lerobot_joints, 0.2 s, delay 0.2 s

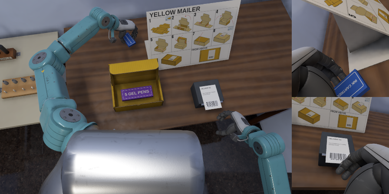R joints 38 46 -33 122 63 -77 41, 432 -147 914, -27 35 -90, 93 33 -15, 48, tips 15 15 125, 21 79 125, 4 78 125. L joints 50 61 -39 80 79 -56 -16, 568 424 879, 0 -3 -100, -93 36 -1, 37, tips 15 -18 125, 21 -69 125, 4 -70 125. Torso joints 283. Base. Camera 110 5 1736, 28 19 -94, 58 -81 1
{"right_j1.pos": 38.4, "right_j2.pos": 46.2, "right_j3.pos": -32.9, "right_j4.pos": 122.5, "right_j5.pos": 62.5, "right_j6.pos": -76.7, "right_j7.pos": 40.7, "right_grip.pos": 50, "right_thumb_x.pos": 14.7, "right_thumb_y.pos": 15.3, "right_thumb_z.pos": 124.6, "right_index_x.pos": 21.0, "right_index_y.pos": 79.0, "right_index_z.pos": 125.2, "right_middle_x.pos": 3.9, "right_middle_y.pos": 78.3, "right_middle_z.pos": 125.0, "left_j1.pos": 50.0, "left_j2.pos": 60.9, "left_j3.pos": -39.4, "left_j4.pos": 79.6, "left_j5.pos": 78.8, "left_j6.pos": -55.5, "left_j7.pos": -15.5, "left_grip.pos": 38, "left_thumb_x.pos": 15.0, "left_thumb_y.pos": -17.8, "left_thumb_z.pos": 124.6, "left_index_x.pos": 21.5, "left_index_y.pos": -69.5, "left_index_z.pos": 125.5, "left_middle_x.pos": 3.9, "left_middle_y.pos": -70.0, "left_middle_z.pos": 125.3, "t1.pos": 282.9, "forward.pos": 0.0, "left.pos": 0.0, "turn_left.pos": 0.0}

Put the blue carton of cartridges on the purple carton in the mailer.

{"right_j1.pos": 38.2, "right_j2.pos": 46.2, "right_j3.pos": -33.0, "right_j4.pos": 122.3, "right_j5.pos": 62.4, "right_j6.pos": -76.5, "right_j7.pos": 40.5, "right_grip.pos": 51, "right_thumb_x.pos": 14.8, "right_thumb_y.pos": 15.0, "right_thumb_z.pos": 124.6, "right_index_x.pos": 21.0, "right_index_y.pos": 79.2, "right_index_z.pos": 125.2, "right_middle_x.pos": 3.9, "right_middle_y.pos": 78.5, "right_middle_z.pos": 125.0, "left_j1.pos": 47.9, "left_j2.pos": 65.7, "left_j3.pos": -40.8, "left_j4.pos": 88.2, "left_j5.pos": 73.5, "left_j6.pos": -52.9, "left_j7.pos": 0.9, "left_grip.pos": 23, "left_thumb_x.pos": 16.0, "left_thumb_y.pos": -32.1, "left_thumb_z.pos": 122.4, "left_index_x.pos": 21.1, "left_index_y.pos": -60.6, "left_index_z.pos": 123.5, "left_middle_x.pos": 4.0, "left_middle_y.pos": -65.4, "left_middle_z.pos": 124.2, "t1.pos": 284.5, "forward.pos": -0.1, "left.pos": 0.1, "turn_left.pos": 0.0}
